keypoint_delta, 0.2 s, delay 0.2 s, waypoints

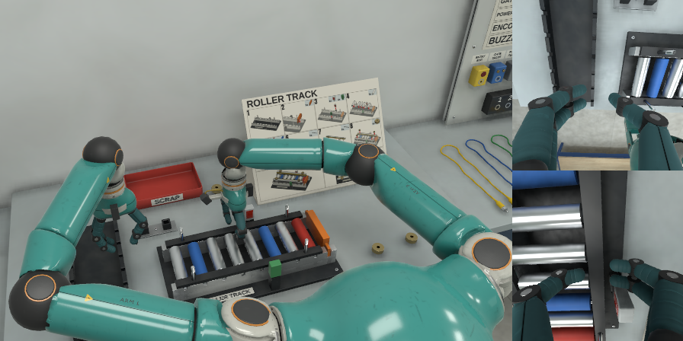R -47 942 955, 1 100 -2, -31 2 95, 32, tips 0 -25 130, 12 23 131, -12 23 131. L -289 830 801, 0 100 0, 95 0 31, 31, tips 0 25 145, 12 -24 147, -12 -24 147. Base. Camera 1003, 0 62 78, 100 0 0

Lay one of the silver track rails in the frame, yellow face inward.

R510450500501500496499500504t500500500i500500500m500500500 L500500500504501503495501501t500500500i500500500m500501500 B500500500
